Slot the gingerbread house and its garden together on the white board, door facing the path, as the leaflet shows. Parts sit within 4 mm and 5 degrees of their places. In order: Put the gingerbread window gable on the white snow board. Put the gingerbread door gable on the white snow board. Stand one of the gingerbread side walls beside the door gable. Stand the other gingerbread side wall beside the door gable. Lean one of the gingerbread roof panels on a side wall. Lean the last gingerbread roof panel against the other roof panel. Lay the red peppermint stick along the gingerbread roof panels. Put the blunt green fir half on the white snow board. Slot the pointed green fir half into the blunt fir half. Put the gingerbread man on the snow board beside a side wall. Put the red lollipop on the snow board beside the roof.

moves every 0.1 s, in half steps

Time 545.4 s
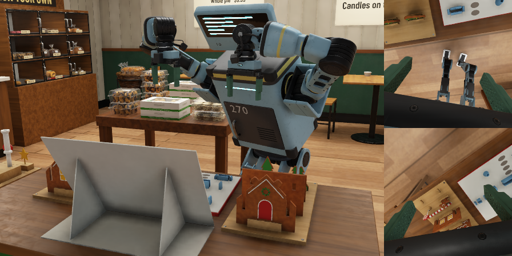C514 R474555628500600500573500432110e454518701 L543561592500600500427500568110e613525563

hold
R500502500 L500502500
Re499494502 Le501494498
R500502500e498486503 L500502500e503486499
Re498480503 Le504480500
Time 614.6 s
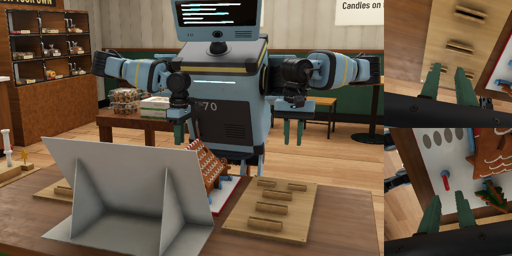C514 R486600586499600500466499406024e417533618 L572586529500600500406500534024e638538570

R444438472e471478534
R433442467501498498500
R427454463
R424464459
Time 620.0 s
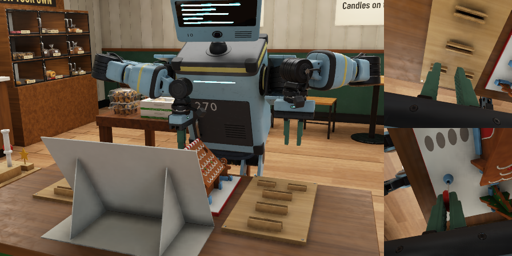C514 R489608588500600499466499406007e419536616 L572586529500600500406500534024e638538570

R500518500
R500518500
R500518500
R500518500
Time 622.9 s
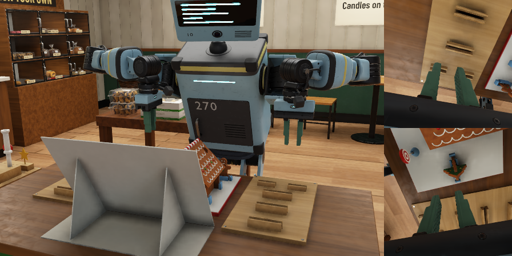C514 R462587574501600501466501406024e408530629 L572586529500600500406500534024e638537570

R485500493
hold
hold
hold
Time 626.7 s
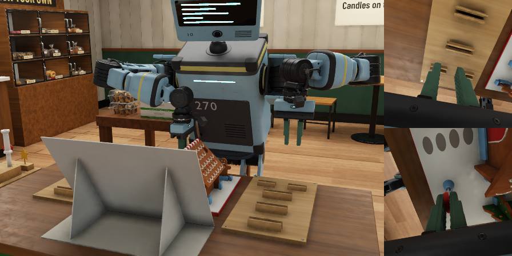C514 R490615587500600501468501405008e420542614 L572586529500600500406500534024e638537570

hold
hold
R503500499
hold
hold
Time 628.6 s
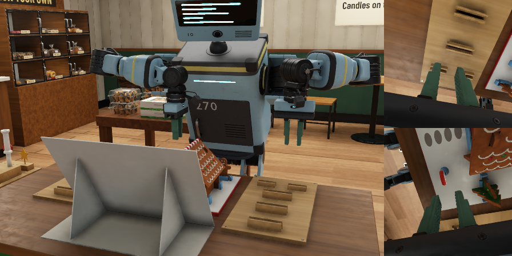C514 R484595586501600500468501405024e414532621 L572586529500600500406500534024e638537570

R418458495
R418466495e457492553
R423468494e463490550
R438474494
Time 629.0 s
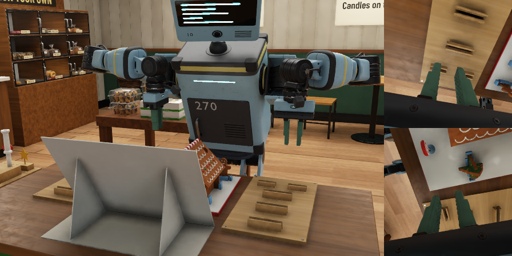C514 R466587585501600501468501405024e405530633 L572586529500600500406500534024e638537570

R456482495
R478490498
hold
hold
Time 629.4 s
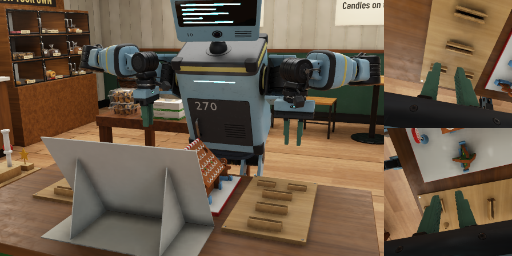C514 R460584584501600501468501405024e402530636 L572586529500600500406500534024e638537570

hold
hold
hold
hold
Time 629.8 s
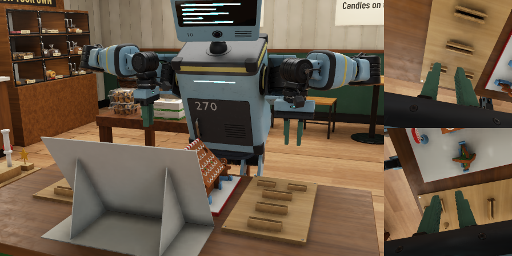C514 R460584584500600501468501405024e403530636 L572586529500600500406500534024e638537570

hold
hold
hold
hold
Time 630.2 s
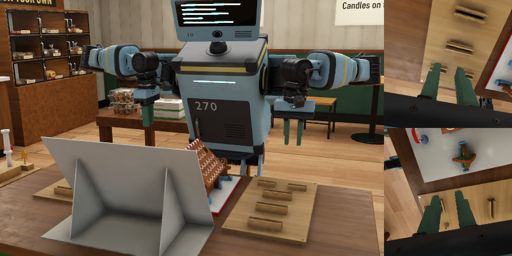C514 R460584584500600501468501405024e403530636 L572586529500600500406500534024e638537570

done
